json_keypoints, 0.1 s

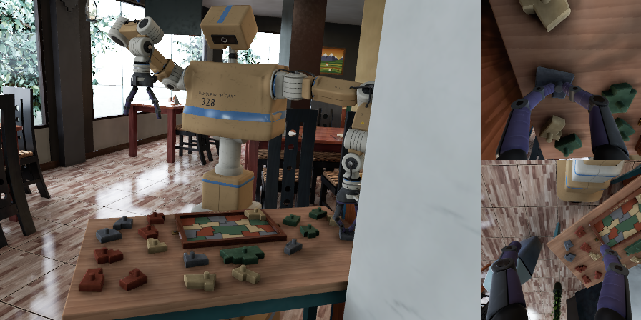R 359 -196 1089, 0 0 -100, 0 100 0, 126, tips 0 -74 146, 0 74 147. L 232 558 756, 0 0 -100, 60 -80 0, 9, tips 0 10 146, 0 -16 146. Base. Camera 1466 684 1261, -89 -38 -23, -41 91 5
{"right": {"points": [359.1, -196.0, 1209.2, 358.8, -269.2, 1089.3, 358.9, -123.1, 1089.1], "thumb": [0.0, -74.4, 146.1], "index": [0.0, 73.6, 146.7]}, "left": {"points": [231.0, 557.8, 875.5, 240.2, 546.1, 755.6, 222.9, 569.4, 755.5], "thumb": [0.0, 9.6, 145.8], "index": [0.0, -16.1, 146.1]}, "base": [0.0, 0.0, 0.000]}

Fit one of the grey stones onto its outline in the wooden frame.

{"right": {"points": [359.0, -196.2, 1209.3, 358.8, -269.2, 1089.3, 358.9, -123.1, 1089.3]}, "left": {"points": [231.0, 556.7, 883.3, 237.5, 548.8, 763.3, 225.6, 564.8, 763.3], "thumb": [0.0, -1.3, 140.2], "index": [0.0, 3.3, 137.7]}, "base": [0.1, 0.0, 0.000]}
